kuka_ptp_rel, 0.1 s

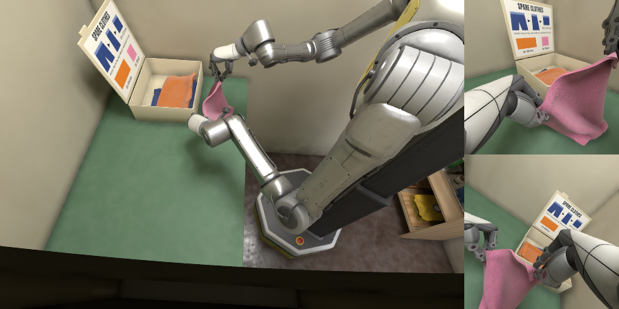R joints 32 13 -53 107 4 -75 42, 591 62 1027, 15 8 -98, 88 45 17, 1, tips 16 36 134, 25 51 135, 2 54 137, -11 50 131. L joints -1 21 -20 107 22 -48 45, 561 192 897, 12 -56 -82, -98 -18 -2, 0, tips 17 -42 135, 26 -53 135, 7 -54 136, -11 -52 131. Torso joints 913. Base. Camera 163 632 1654, 26 -43 -87, -83 -56 3

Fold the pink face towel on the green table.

R: GRIP(0.0)
L: PTP_REL {A1 0.47, A2 0.90, A3 -0.23, A4 1.07, A5 -1.11, A6 -1.62, A7 -0.33}
